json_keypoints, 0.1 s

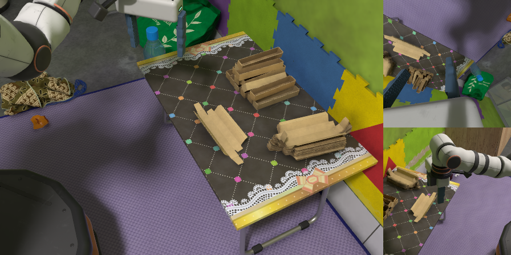R 490 -177 519, 0 0 -100, -5 100 0, 96. Camera -59 -529 959, 61 25 -75, 37 -93 -1
{"arm": {"points": [490.0, -177.1, 639.1, 492.6, -234.7, 519.0, 486.5, -118.8, 519.3]}}

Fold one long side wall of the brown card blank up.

{"arm": {"points": [490.1, -204.4, 619.5, 499.9, -259.7, 498.6, 477.7, -145.8, 500.5]}}
